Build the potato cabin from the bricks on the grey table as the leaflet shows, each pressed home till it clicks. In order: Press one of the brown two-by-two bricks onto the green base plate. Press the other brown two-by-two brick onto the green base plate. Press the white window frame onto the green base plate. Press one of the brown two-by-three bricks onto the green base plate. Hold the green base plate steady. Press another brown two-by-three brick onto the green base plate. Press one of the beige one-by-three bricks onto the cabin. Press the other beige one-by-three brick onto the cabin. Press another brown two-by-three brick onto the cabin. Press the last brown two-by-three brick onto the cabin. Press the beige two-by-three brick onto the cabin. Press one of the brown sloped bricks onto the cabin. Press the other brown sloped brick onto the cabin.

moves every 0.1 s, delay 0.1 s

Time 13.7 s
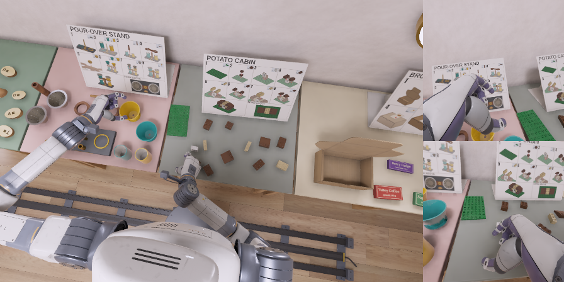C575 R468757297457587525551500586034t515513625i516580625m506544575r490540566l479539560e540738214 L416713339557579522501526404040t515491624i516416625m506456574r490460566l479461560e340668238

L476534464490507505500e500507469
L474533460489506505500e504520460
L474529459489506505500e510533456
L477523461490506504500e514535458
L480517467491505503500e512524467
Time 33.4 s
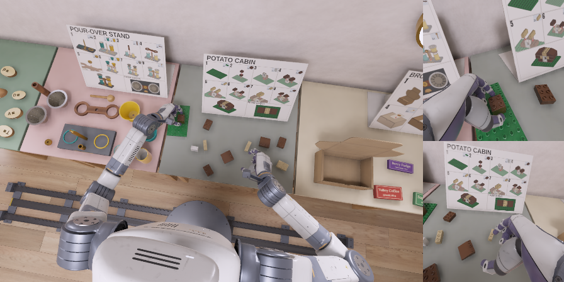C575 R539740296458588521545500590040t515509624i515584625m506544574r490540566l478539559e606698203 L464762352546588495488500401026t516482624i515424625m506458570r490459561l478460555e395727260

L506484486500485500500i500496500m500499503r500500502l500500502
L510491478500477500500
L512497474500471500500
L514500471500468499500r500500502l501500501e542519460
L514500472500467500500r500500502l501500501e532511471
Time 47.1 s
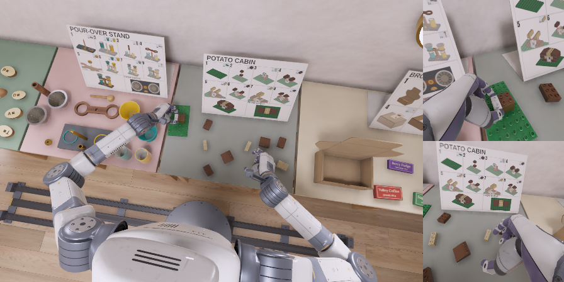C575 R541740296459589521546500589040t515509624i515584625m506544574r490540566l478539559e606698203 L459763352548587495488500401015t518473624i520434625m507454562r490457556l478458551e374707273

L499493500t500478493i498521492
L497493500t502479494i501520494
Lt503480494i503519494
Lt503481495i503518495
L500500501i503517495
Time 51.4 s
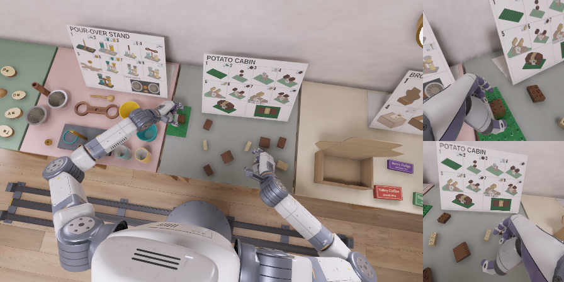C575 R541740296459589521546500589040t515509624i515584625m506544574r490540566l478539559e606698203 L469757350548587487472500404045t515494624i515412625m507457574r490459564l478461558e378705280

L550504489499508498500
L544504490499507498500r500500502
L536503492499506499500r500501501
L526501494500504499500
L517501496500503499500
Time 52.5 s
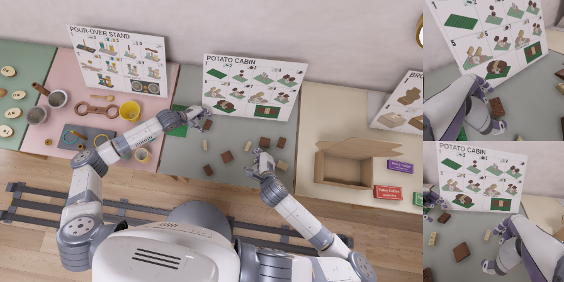C575 R541740296459589521546500589040t515509624i515584625m506544574r490540566l478539559e607698203 L494759344548585478459500409046t515495624i515412625m507457574r490460566l479461559e393709286

L502511506t500495500i500504500
L503517506i500506500
L503519505
L502517503t500496500i500506500
L500513501t500496500i500506500
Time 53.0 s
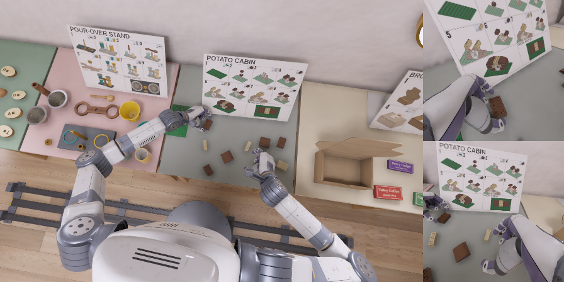C575 R541740296459589521546500589040t515509624i515584625m506544574r490540566l478539559e607698203 L495767347548585478459500409037t515490624i515418625m507457574r490460566l479461559e397711286

L500508500t500496500
Lt500496500i500505500
Lt500496500i500504500
Lt500496500i500504500
Lt501500500i500501500
L499498500t501494499i501506499m500500499r500500499l500500499
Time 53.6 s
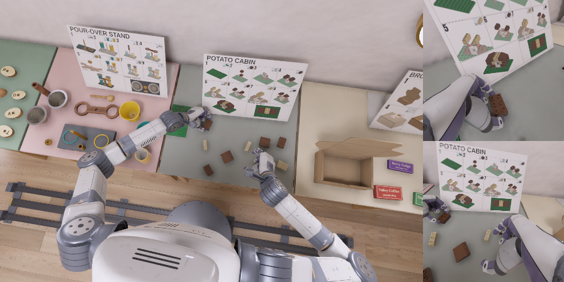C575 R541740296459589521546500589040t515509624i515584625m506544574r490540566l478539559e607698203 L495769347548585478459500409029t515485624i515425625m507457574r490460566l479461559e397712286

L499492500t501488498i501512498m500500497r500500497l500500497
L498485500500498500500t501484498i502515497
L493483498500490500500m500500497r500500497
L487486496500480500500t501484498i502516497m500500497r500500497l501499498
L481488494500472500500m500500497l501499498
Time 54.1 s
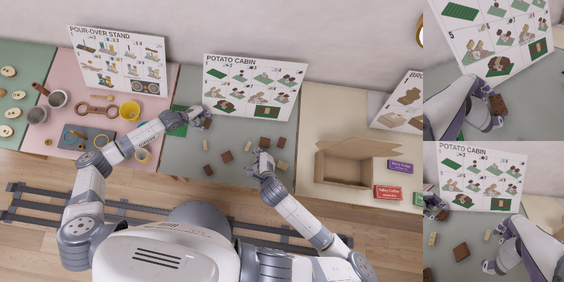C575 R541740296459589521546500589040t515509624i515584625m506544574r490540566l478539559e607698203 L493763346549585483467500405027t515483624i515426625m507457570r490460563l479461557e394714282

L479489494500469500500m500500497r500500497l501499498
L479489495500467500500m500500497r500500497l500500498
L479489495500466500500e511523469
L479489495500465500500t500484497m500500497r500499497l500500498e516520473
L479489495500465500500e521518477
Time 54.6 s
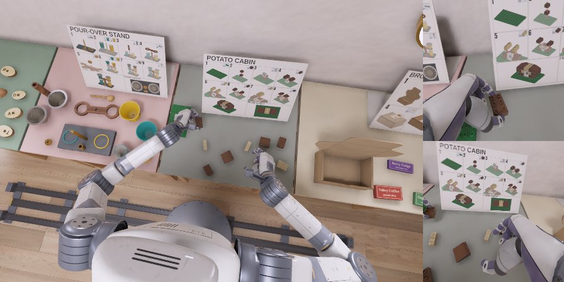C575 R541740296459589521546500589040t515509624i515584625m506544574r490540566l478539559e607698203 L483757345551585512523500403027t515483624i515426625m507456566r490460559l479460553e396726265

L480490495500466501500e526517480
L480490495500467501500m500499498r499499499l500499499e529514485
L481490495500466501500e531512489
L481490495500466500500e533509493
L482490495500466500500t502484498r500498499l500499499e535506497
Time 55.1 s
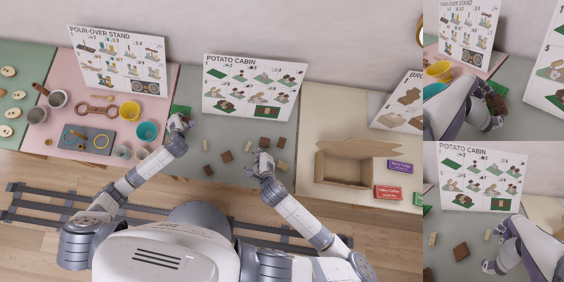C575 R541740296459589521546500589040t515509624i515584625m506544574r490540566l478539559e606698203 L471752343536585539574500433027t514483624i515426625m507455563r490459557l478459552e410733257

L482492495499467501500e535504500
L483500496499467501500e534502501
L485512497499471501500e529501500
L491526499500482501500e517501496
L497536499500493500500e506502493
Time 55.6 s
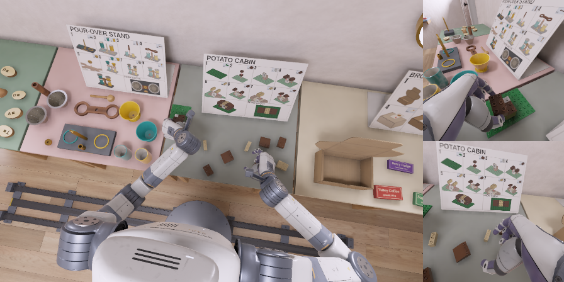C575 R541740296459589521546500589040t515509624i515584625m506544574r490540566l478539559e606698203 L461752342510585552598500481027t515483624i515426625m507455563r490457556l478458551e424734256

L499533499
L500522499
L501510500
hold
hold
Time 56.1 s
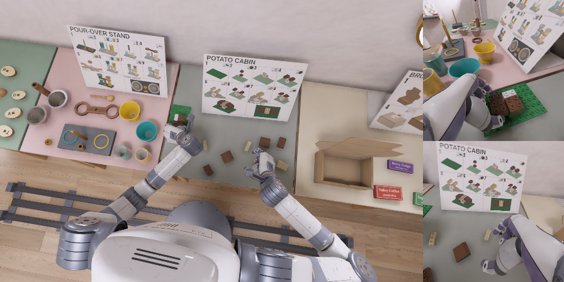C575 R541740296459589521546500589040t515509624i515584625m506544574r490540566l478539559e606698203 L461764342509585552599500484028t515483624i515426625m507455563r490457556l478458551e424735254

hold
hold
L502501501499499500500
L503503502
L503504501
L501504500
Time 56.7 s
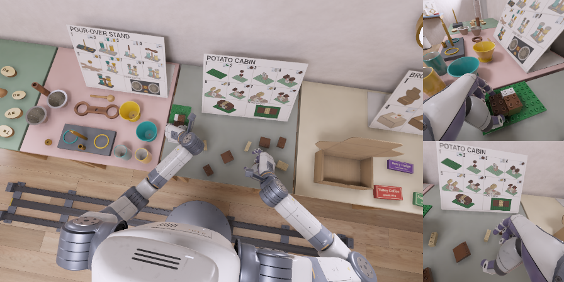C575 R541740296459589521546500589040t515509624i515584625m506544574r490540566l478539559e606698203 L462765342508585551599500485028t515483624i515426625m507455563r490457556l478458551e426734255

L500503500
L500503500
L500502500
L500502500
hold
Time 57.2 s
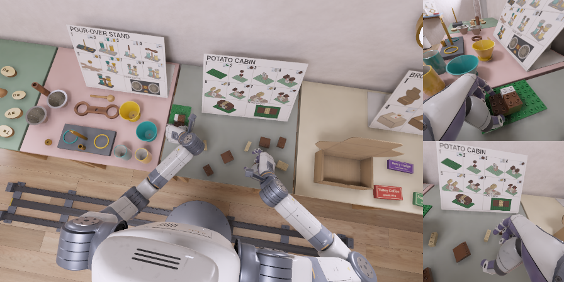C575 R541740296459589521546500589040t515509624i515584625m506544574r490540566l478539559e606698203 L462766342508585551599500485028t515483624i515426625m507455563r490457556l478458551e426734254

hold
hold
L499498500
L498496500500501500500
hold
hold
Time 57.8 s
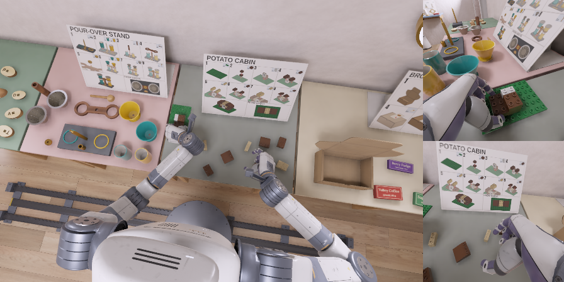C575 R541740296459589521546500589040t515509624i515584625m506544574r490540566l478539559e606698203 L461765342509585551599500484028t515483625i515426625m507455563r490457556l478458551e425734254

L501502500
L501503500
hold
L500502500
hold
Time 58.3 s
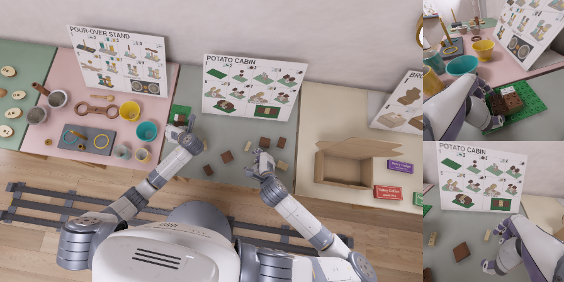C575 R541740296459589521546500589040t515509624i515584625m506544574r490540566l478539559e606698203 L461766342509585551599500484028t515483625i515426625m507455563r490457556l478458551e425735254

hold
hold
L500503499t502473493i503526492m500500501r500500501l500501501
L500505499t504459485i506539484
L499507499t504456483i506542482
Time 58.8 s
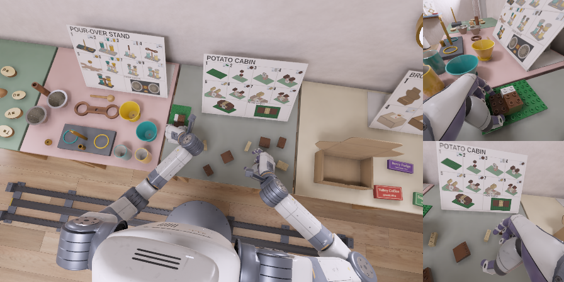C575 R541740296459589521546500589040t515509624i515584625m506544574r490540566l478539559e606698203 L461767342509585552599500484026t516482624i515427625m507455563r490457556l478459551e425735254

L499509499t504456483i507543481l501500500
L499511499m500500499r500500499
L499513499
L498512499i507544481
L498511498
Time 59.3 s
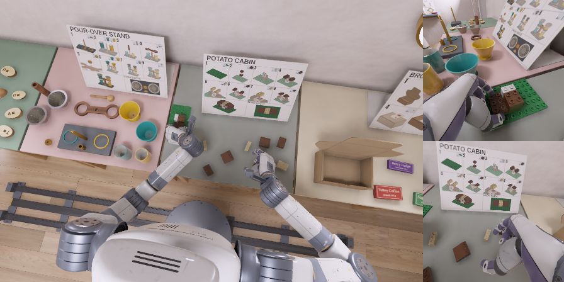C575 R541740296459589521546500589040t515509624i515584625m506544574r490540566l478539559e606698203 L462768342509584553599499483025t517481624i516426625m507455563r490457556l478459551e425735253

L497511497
hold
hold
L498506500t502460485i506541483l500499499
L499502502t501467490i504535489m500499500
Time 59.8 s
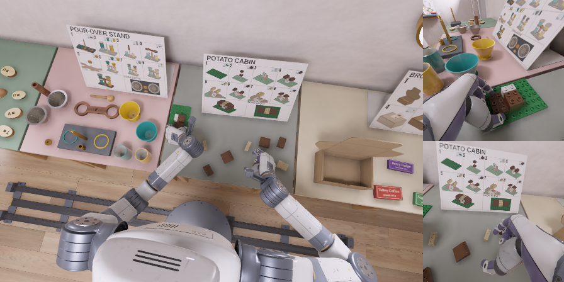C575 R541740296459589521546500589040t515509624i515584625m506544574r490540566l478539559e606698203 L462768342509584553599500483026t517481624i515426625m507455563r490457556l478458551e425735253

L499500503t501471492i504530491
L498498502499500500500t502475494i505527493
Lt502477495i504524494
L499500501t502479496i502522495
L501502501t502480496i502521495
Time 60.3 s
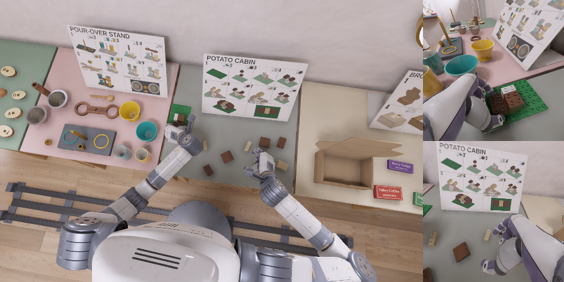C575 R541740296459589521546500589040t515509624i515584625m506544574r490540566l478539559e606698203 L461767342509585551599500483027t516483624i515426625m507455563r490457556l478458550e425735254

L501502500t502480496i502519496
L500502500t502481496i502518496e498499503
L500503500t501482497
hold
Li501517496
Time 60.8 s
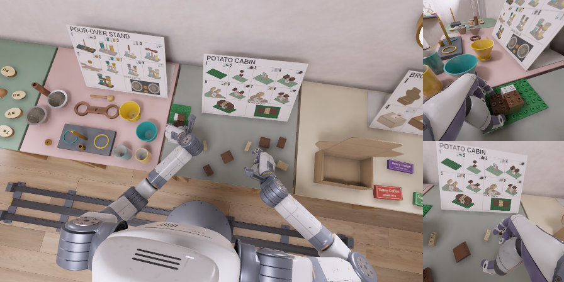C575 R541740296459589521546500589040t515509624i515584625m506544574r490540566l478539559e606698203 L461767343509585552599500483028t516483624i515426625m507455563r490457556l478458550e424734254

Lt501482497
L500503500i501517497
hold
L500502500
L499500501
L499499502499501500500
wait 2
L500502500
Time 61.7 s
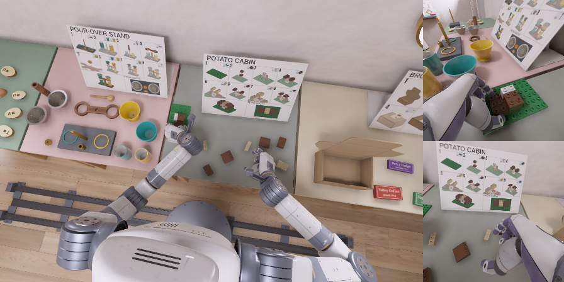C575 R541740296459589521546500589040t515509624i515584625m506544574r490540566l478539559e606698203 L461767343510585551598500482028t516483624i514426625m507455563r490457556l478458550e424734255

L500503500
L500503500
L500503500
hold
L500503500
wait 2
L500501501
L499499502
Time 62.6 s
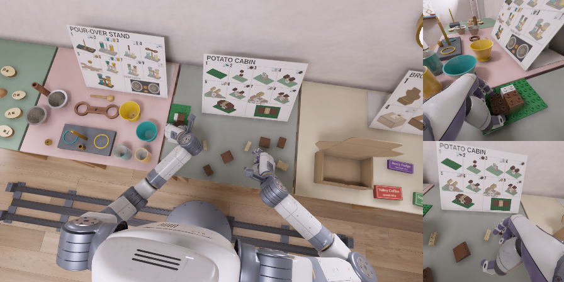C575 R541740296459589521546500589040t515509624i515584625m506544574r490540566l478539559e606698203 L461767343510585551598500482028t516483624i514426625m507455563r490457556l478458550e424734254

L499499502500501500500
hold
L500501500
L500502500
L500503500
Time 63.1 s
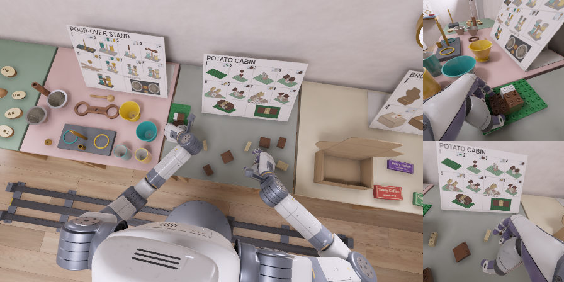C575 R541740296459589521546500589040t515509624i515584625m506544574r490540566l478539559e606698203 L461767343510585551598500481028t516483624i514426625m507455563r490457556l478458550e424734255

L500503500
hold
L500503500
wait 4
L500500500
L500496500
L500494498
L500494497
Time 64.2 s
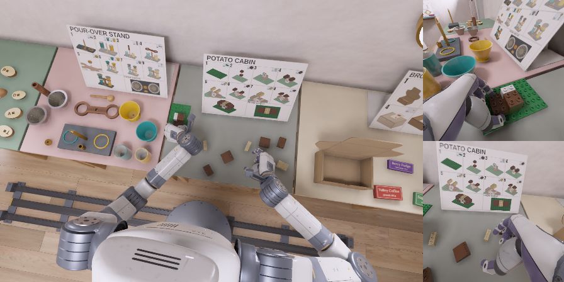C575 R541740296459589521546500589040t515509624i515584625m506544574r490540566l478539559e606698203 L461766343510585551598500481028t516483624i514426625m507455563r490457556l478458550e424734254

L499496497
hold
hold
hold
L499501497
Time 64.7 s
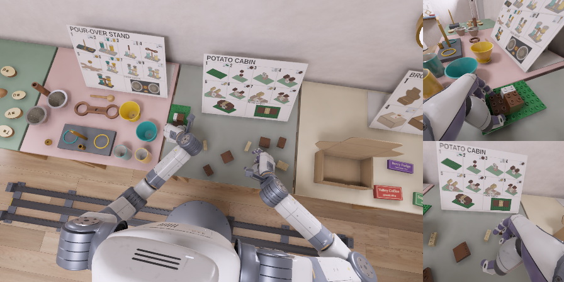C575 R541740296459589521546500589040t515509624i515584625m506544574r490540566l478539559e606698203 L461765342510585551598500481028t516483624i514426625m507455563r490457556l478458550e423735254

L498501494501501500500
L498501495
hold
hold
L498500498500500501500
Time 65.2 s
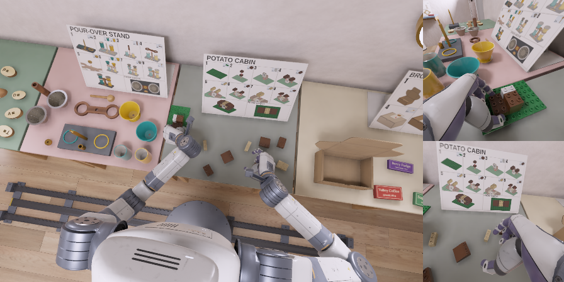C575 R541740296459589521546500589040t515509624i515584625m506544574r490540566l478539559e606698203 L460765341510585552598500480028t516483624i514426625m507455563r490457556l478458550e422735252

L496500496500501502500
hold
L499499498
hold
hold
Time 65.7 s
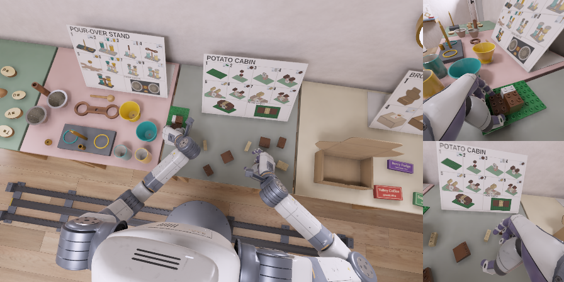C575 R541740296459589521546500589040t515509624i515584625m506544574r490540566l478539559e606698203 L459765340509585552598502479028t516483624i514426625m507455563r490457556l478458550e421735251

hold
L497500498
L495500496
L496500496500501501500
hold
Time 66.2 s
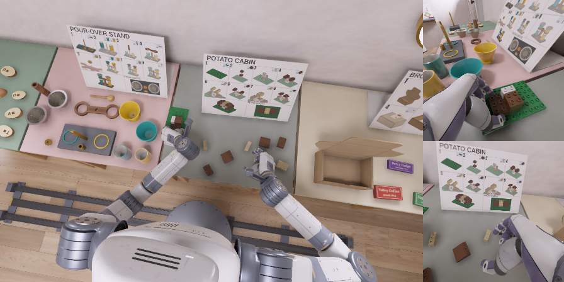C575 R541740296459589521546500589040t515509624i515584625m506544574r490540566l478539559e606698203 L457765338509585552598502479028t516483624i514426625m507455563r490457556l478458550e419735250

hold
hold
L498500498
L495499496
L495499496500501501500
Lt500483497i503517496
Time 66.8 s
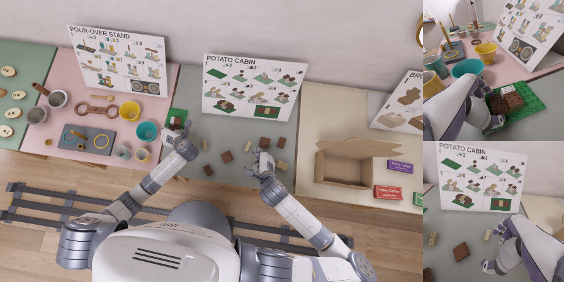C575 R541740296459589521546500589040t515509624i515584625m506544574r490540566l478539559e606698203 L456765337509585552598503478028t516483624i514426626m507455563r490457556l478458550e418736249

hold
hold
hold
L500500500
L498500499
L496500496e492500499
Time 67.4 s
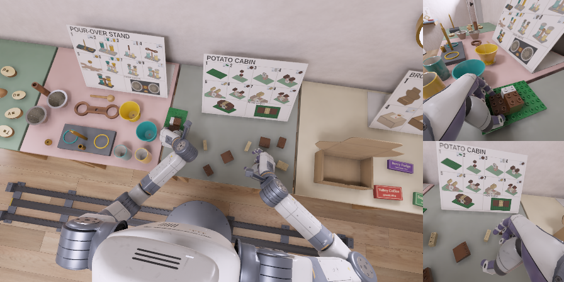C575 R541740296459589521546500589040t515509624i515584625m506544574r490540566l478539559e606698203 L456765337509585552597503478028t516483624i515426625m507455563r490457556l478458550e418736249

L495500496501501500500e491500498
hold
L499500499500500500500
hold
hold
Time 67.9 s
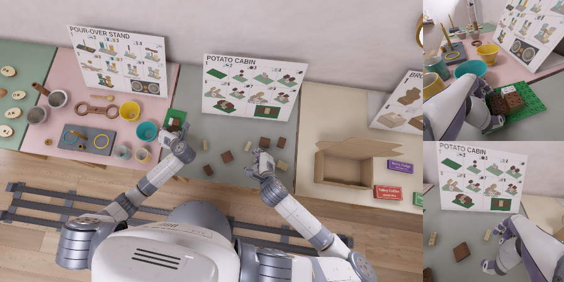C575 R541740296459589521546500589040t515509624i515584625m506544574r490540566l478539559e606698203 L455765336509585552597504477028t516483624i515426625m507455563r490457556l478458550e415736248

L497500498
L494500496
hold
hold
L500500500
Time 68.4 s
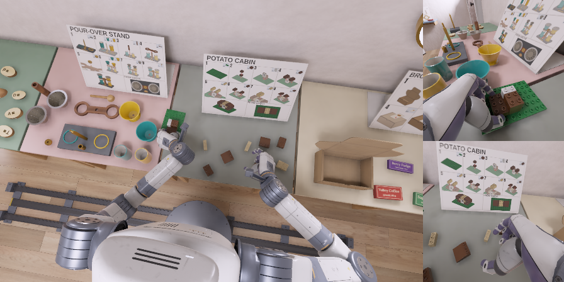C575 R541740296459589521546500589040t515509624i515584625m506544574r490540566l478539559e606698203 L453765335509585552597504477028t516483624i515426625m507455563r490457556l478458550e414736247

hold
Lt502483497
L503500500
L508500500499502500500
L514500500498504499500
L519500500498505499500
L520500500498505498500
